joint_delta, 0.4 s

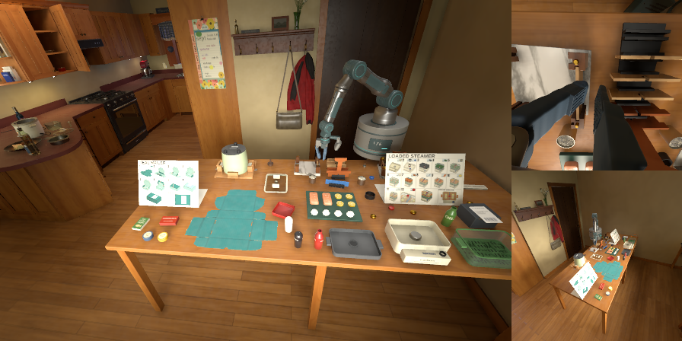R joints 49 51 110 0 20 -48, 360 -377 879, -1 1 -100, 2 100 1, 16. Torso joints 318. Base. Camera 1851 -239 1730, -76 -36 -55, -38 92 -7

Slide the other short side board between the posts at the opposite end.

R501475565507461772500 B500500500
